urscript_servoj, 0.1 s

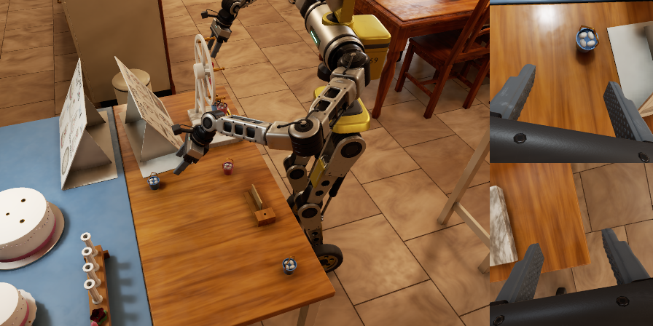R joints 113 83 -123 117 -103 56 -154, 440 -361 193, 43 9 -90, 19 -98 -1, 62. L joints 75 51 -89 89 -123 51 -137, 600 259 147, 58 -7 -81, -12 -99 0, 72. Torso joints 467. Base. Camera 527 1218 1069, -11 -70 -70, -99 14 1
servoj([1.9734, 1.4557, -2.1385, 2.0377, -1.7974, 0.9803, -2.6807]) # right
rq_move(111) # right
servoj([1.3166, 0.8823, -1.5491, 1.5613, -2.1505, 0.8924, -2.3830]) # left
rq_move(87) # left
set_torso([0.467])
set_base([0.000, 0.000, 0.0000])

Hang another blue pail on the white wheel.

servoj([1.9795, 1.4759, -2.1265, 2.0160, -1.7733, 0.9937, -2.7322]) # right
servoj([1.2241, 0.8281, -1.5545, 1.4611, -2.2978, 0.6870, -2.3603]) # left
set_base([0.000, 0.000, 0.0001])
